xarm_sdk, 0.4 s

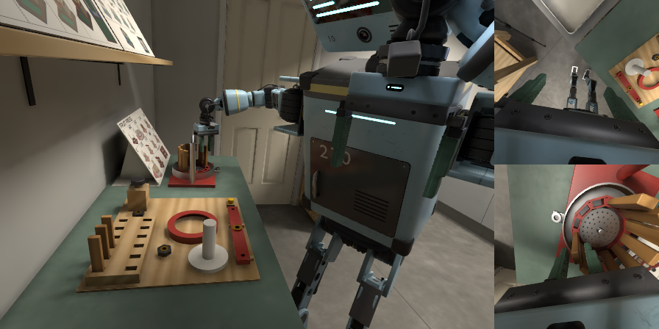R 55 -719 127, 0 0 -100, 99 -10 0, 30. L 402 159 384, 0 0 -100, 0 -100 0, 110. Base. Camera 760 266 494, -67 -66 -34, -72 69 8
right.set_servo_cartesian([54.9, -719.4, 127.0, 180.0, -0.1, 84.3])
right.set_gripper_position(231)
left.set_servo_cartesian([401.9, 159.0, 383.8, -179.9, 0.1, 0.0])
left.set_gripper_position(850)
base.move(0.0, 0.0, 0.0)

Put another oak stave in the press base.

right.set_servo_cartesian([73.8, -714.2, 166.5, 180.0, -0.3, 85.9])
base.move(0.0, 0.1, 0.0)
